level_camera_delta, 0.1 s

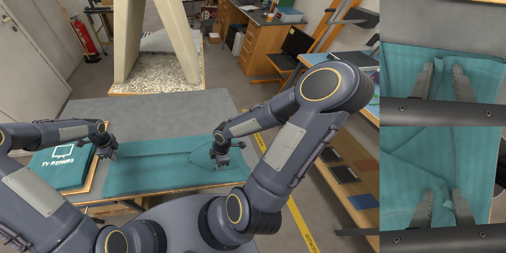R 135 662 282, 2 99 -14, 14 -15 -98, 26. L -377 668 328, 1 100 -6, -14 6 99, 26. Base. Head -15 52. Camera 1511, 0 79 61, 100 0 0

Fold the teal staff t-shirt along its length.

R501501496497500499500 L501500496495500499500 B500500500
